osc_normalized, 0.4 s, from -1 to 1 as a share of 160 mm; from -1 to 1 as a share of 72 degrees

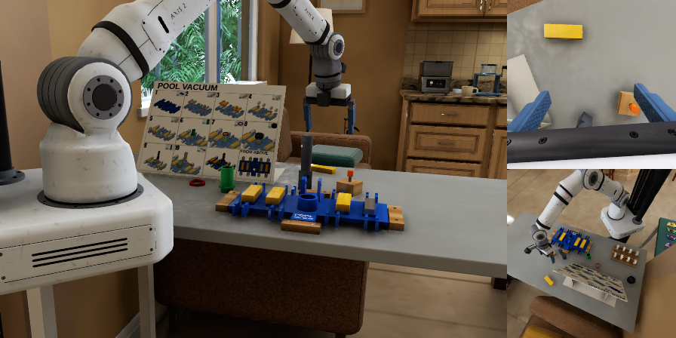R 731 225 981, 23 14 -96, 54 -84 0, 110. Base. Camera -60 -752 1169, 48 84 -24, 87 -49 2

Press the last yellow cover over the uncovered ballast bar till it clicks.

[0.243, 0.418, -0.302, 0.033, -0.049, -0.057, -1.00, 0.000, 0.000, 0.000]
